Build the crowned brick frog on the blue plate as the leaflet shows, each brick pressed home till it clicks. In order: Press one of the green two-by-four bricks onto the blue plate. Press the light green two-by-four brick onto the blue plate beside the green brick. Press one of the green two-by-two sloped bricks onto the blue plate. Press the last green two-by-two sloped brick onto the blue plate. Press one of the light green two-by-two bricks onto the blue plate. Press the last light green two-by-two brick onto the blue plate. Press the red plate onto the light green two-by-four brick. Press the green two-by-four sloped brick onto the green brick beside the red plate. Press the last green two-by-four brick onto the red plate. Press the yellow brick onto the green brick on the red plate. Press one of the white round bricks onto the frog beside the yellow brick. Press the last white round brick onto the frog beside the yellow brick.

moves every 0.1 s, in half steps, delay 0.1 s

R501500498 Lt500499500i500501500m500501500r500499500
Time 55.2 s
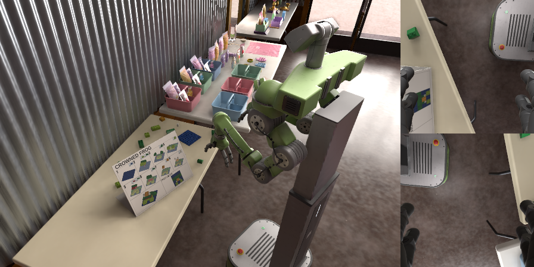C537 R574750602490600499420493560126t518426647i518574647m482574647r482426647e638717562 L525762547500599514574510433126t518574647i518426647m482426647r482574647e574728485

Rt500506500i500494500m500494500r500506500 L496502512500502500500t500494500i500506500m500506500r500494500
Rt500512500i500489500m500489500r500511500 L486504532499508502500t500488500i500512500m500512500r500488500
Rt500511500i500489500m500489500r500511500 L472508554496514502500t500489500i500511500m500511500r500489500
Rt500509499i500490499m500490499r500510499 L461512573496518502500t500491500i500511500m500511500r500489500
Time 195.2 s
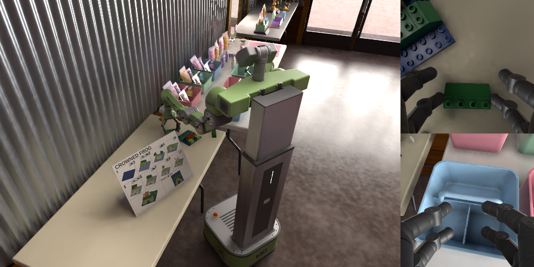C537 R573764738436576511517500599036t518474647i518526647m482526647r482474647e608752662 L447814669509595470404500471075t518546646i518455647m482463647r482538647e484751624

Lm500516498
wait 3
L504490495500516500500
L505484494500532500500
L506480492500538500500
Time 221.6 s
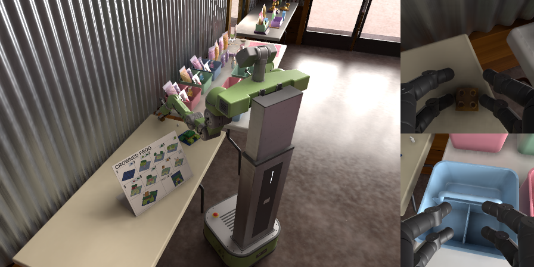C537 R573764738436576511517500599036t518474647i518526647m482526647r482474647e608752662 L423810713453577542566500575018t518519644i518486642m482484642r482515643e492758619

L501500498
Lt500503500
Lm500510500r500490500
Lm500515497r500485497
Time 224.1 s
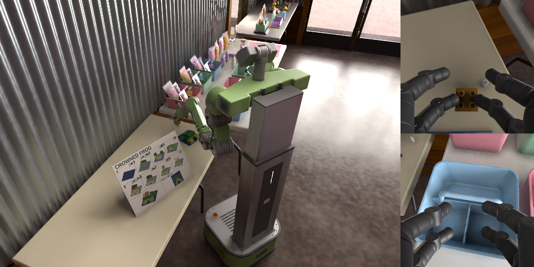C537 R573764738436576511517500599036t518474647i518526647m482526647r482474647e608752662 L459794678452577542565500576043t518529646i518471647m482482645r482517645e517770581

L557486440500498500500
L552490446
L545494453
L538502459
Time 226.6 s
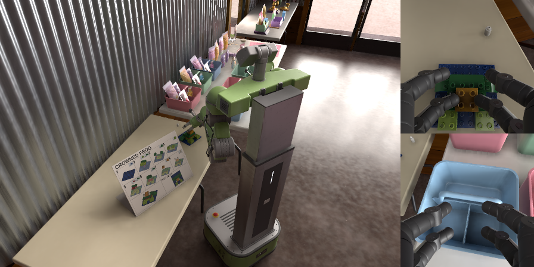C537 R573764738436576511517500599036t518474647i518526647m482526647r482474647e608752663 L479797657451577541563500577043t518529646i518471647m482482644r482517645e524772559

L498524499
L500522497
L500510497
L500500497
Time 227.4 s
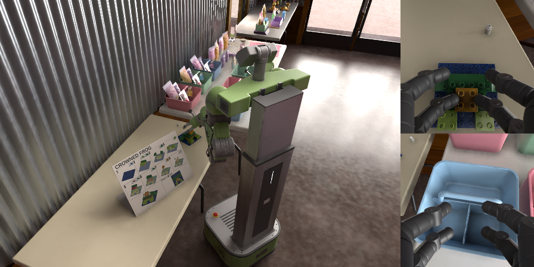C537 R573765738436576511517500599036t518474647i518526647m482526647r482474647e608752663 L479798657451577540563500577043t518529646i518471647m482482644r482517645e524772560

hold
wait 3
Lm500490500r500510500
Lm500491499r500508499
Lm500492499r500507498
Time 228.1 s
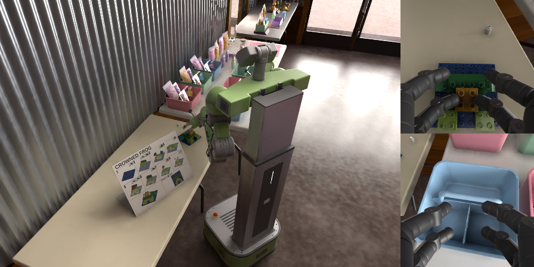C537 R573764738436576511517500599036t518474647i518526647m482526647r482474647e608752663 L479798657451577540563500577043t518529646i518471647m482482644r482517644e524772559

Lm500491501r500511501
Lm500495502r500507502
Lm500497502r500504503
Lm500500502
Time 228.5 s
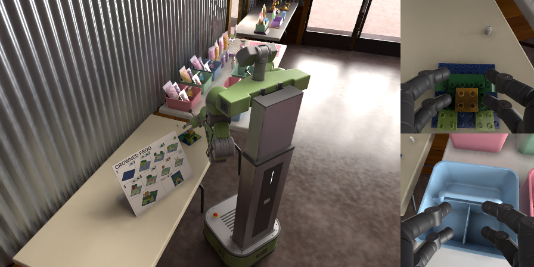C537 R573764738436576511517500599036t518474647i518526647m482526647r482474647e608752663 L479798657451577540563500577043t518529646i518471647m482471645r482530645e524772559

Lr500499501
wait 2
R480504487500498500500t500502500i500499500m500499500r500501500 L500478497505498504500
R457508478500494500500t500507498i500490497m500490497r500510497 L499462494508494509500
R433508466502490501500t500502500i500497500m500497500r500502500 L500476490513488517500
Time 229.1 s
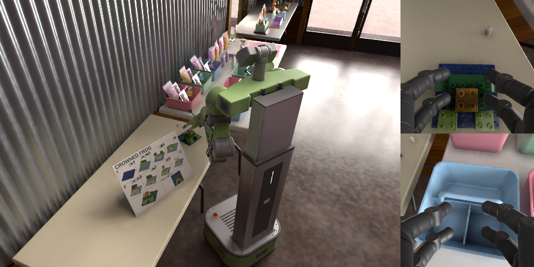C537 R571765737436576511517500599036t518474647i518526647m482526647r482474647e607753662 L479796657450576541563499578043t518529646i518471647m482470647r482530646e524772559

R418506457502486501500t500504499i500495499m500495499r500505499 L499494484517484525500
R410502451499484502500t500511497i500486496m500486496r500514496 L496476475518482526500
R406496448499484502500t500502500i500497500m500497500r500503500e468512486 L492442464517480525500
R408496447500484503500t500496502i500505502m500505502r500496502 L489420457512480521500
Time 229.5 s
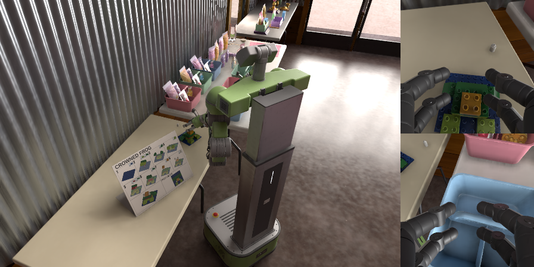C537 R552766727435576504506500600014t518484644i518514644m482514644r482486644e600756657 L478789653433561542553499585043t518529646i518470647m482470647r482530646e523773552

R405500447500486503500 L489408457508480516500
R405502450500488503500t500497501r500495501 L488402459506482512500
R404510451500490500500 L488400459504482511500
R403516453 L487400460504484511500
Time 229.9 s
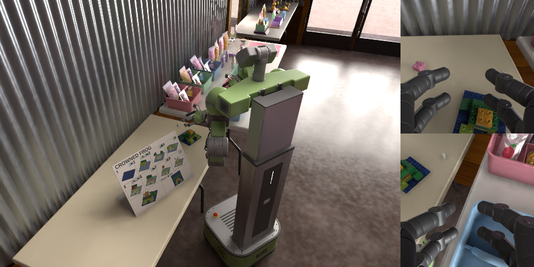C537 R534767718434575498497500600027t518478647i518521647m482521647r482479646e595758655 L476772645422551537543499590043t518529646i518470647m482470647r482530646e522770551

R403518456500496500500e464522491 L487400460503484510500
R405524457500496500500 L488400459501484508500
R405526460502496501500 L488400459501484508500
R405530460500496503500 L487402458501484508500
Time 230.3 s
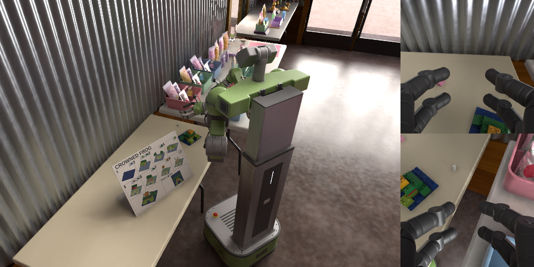C537 R511772707435576495493500600028t518478647i518522647m482521647r482478646e585762652 L473748636415544528531499595043t518529646i518470647m482470647r482530646e522762555

R406534463499494504500 L485404456501482508500
R408538467499494504500 L485406454501482508500
R408540467499494504500 L484406451501480508500
R410542471500494503500 L482410447501478508500
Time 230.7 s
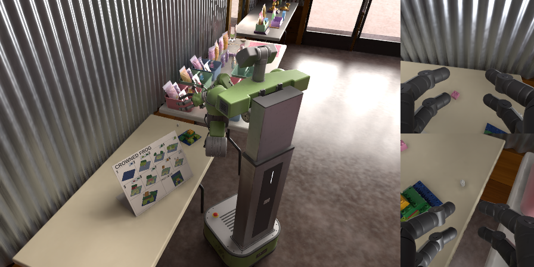C537 R493779700435575492489500599028t518478647i518522647m482521647r482478646e579764651 L470729627410539519521499598043t518529646i518470647m482470647r482530646e523761563

R415542474502494504500 L479414445500476507500
R419542478500496503500 L475418437500472507500
R426540482502496501500 L472424430501470506500
R434538488 L470436423499466504500
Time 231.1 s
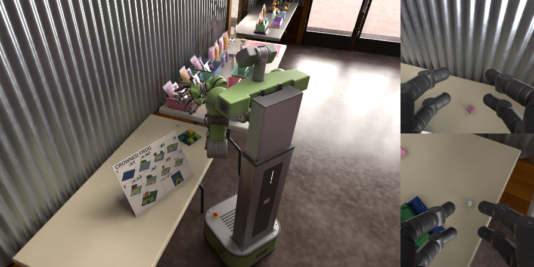C537 R472789694434575489484500599028t518478647i518522647m482521647r482478646e567764652 L464709613406534501501499600043t518529646i518470647m482470647r482530646e523757584

R442534494501498498500 L467450416499464502500
R452530497 L465472409500462500500
R460526497501500498500 L463494405501464498500
R470524500501500498500 L466516405500466497500
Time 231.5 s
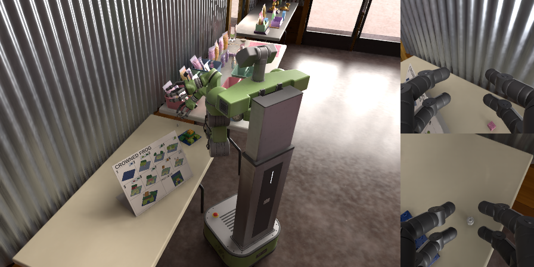C537 R459797692436575488482500598028t518478647i518522647m482521647r482478646e560762654 L456700594409534476474499597043t518529646i518470647m482470647r482530646e516753591

R476516499501500498500 L469532405501470496500
R483510500 L472546410502474494500
R490506500 L474556414505476494500
R497502500 L476562418505478494500
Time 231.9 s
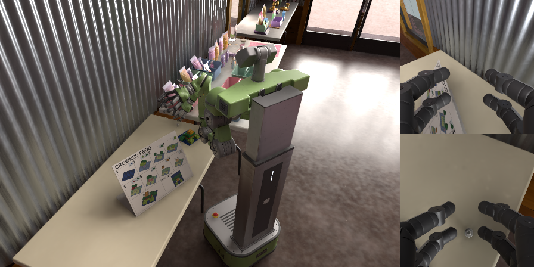C537 R454800692437576488482500598028t518478647i518522647m482521647r482478646e557760655 L450707576416537460457500590043t518529646i518470647m482470647r482530646e512757585

L478566422503480492500
L480570423504482491500
L482574424506484492500
L482576427506484492500
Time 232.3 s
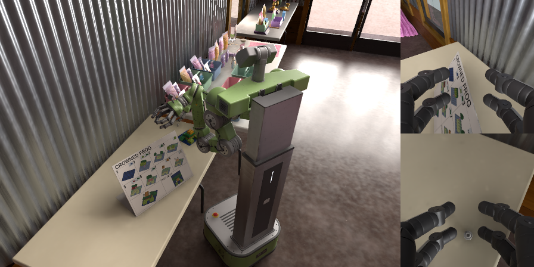C537 R454800692436576489482500598028t518478647i518522647m482521647r482478646e556760655 L445720559425543449444500583043t518529646i518470647m482470647r482530646e510766576

L484578428506484492500
L482578427506484492500
L482578427508486493500
L485576426509486492500
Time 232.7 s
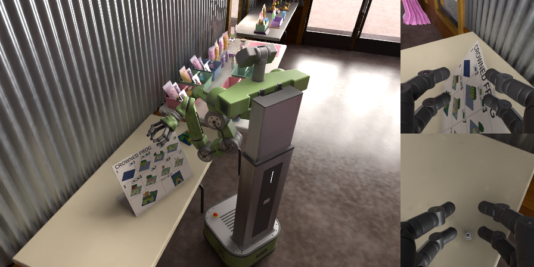C537 R454800692436576489482500598028t518478647i518522647m482521647r482478646e556760655 L440739541436550442433500574043t518529646i518470647m482470647r482530646e511779568

L488572429509484492500
L488568432509484492500
L489562437512486491500
L493554442512486491500
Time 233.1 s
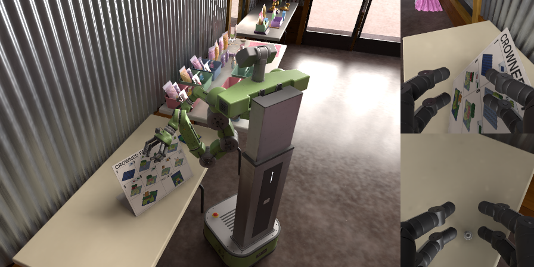C537 R454800692436576489482500598028t518478647i518522647m482521647r482478646e556760655 L437752527444556439426500567043t518529646i518470647m482470647r482530646e511783565

L496546448512486491500
L500534453512488491500
L504522458514488491500
L508510466514488491500
